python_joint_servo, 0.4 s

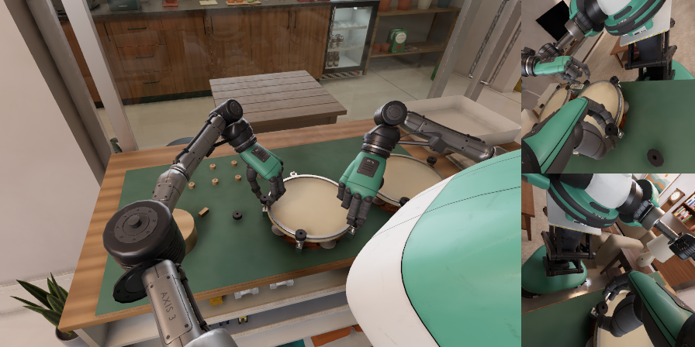R joints 107 43 -74 98 127 -95 -71, 476 -89 99, -2 -1 -100, -68 73 1, 32, tips 15 23 124, 24 70 126, 7 70 125, -10 40 66, -22 39 60. L joints 113 27 -86 60 128 -101 -92, 599 103 79, -1 -1 -100, 67 74 -1, 16, tips 15 -33 124, 24 -66 126, 5 -62 125, -10 -42 56, -22 -42 51. Torso joints 113. Base. Camera 112 214 569, 75 -16 -64, -22 -98 -1
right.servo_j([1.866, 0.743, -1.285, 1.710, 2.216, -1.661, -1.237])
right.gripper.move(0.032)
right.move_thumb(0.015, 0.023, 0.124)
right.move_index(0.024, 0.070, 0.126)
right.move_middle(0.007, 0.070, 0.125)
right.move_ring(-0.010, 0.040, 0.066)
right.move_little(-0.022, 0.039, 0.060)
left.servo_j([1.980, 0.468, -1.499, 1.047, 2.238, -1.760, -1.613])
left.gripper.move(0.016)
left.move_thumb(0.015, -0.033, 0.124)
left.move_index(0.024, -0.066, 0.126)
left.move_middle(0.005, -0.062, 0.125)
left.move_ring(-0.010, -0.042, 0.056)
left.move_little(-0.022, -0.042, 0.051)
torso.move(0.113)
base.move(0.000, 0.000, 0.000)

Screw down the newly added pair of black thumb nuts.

right.servo_j([1.835, 0.752, -1.293, 1.727, 2.181, -1.637, -1.256])
right.gripper.move(0.015)
right.move_thumb(0.015, 0.030, 0.124)
right.move_index(0.024, 0.061, 0.126)
right.move_middle(0.007, 0.062, 0.125)
right.move_little(-0.021, 0.039, 0.059)
left.servo_j([1.996, 0.460, -1.494, 1.033, 2.235, -1.777, -1.604])
left.gripper.move(0.018)
left.move_thumb(0.015, -0.032, 0.124)
left.move_index(0.024, -0.067, 0.126)
left.move_middle(0.005, -0.063, 0.125)
left.move_ring(-0.010, -0.041, 0.056)
left.move_little(-0.021, -0.041, 0.051)
